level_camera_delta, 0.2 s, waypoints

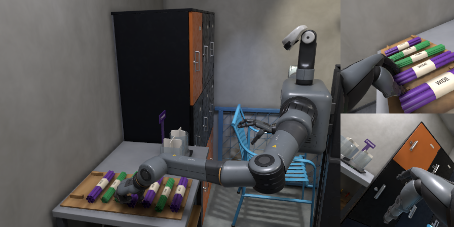R 397 601 1483, -74 62 27, -58 -78 22, 96, tips 17 -13 122, 29 106 123, 6 107 125, -18 107 121. L -165 630 942, 4 95 32, 97 4 -22, 40, tips 17 -19 124, 26 -75 125, 6 -76 125, -13 -40 66. Base. Camera 663, -1 30 95, 100 4 0

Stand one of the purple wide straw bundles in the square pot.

R500500500t500500500 L500501500500500500489t500494500i499506500m500505500r500500500 B500500500
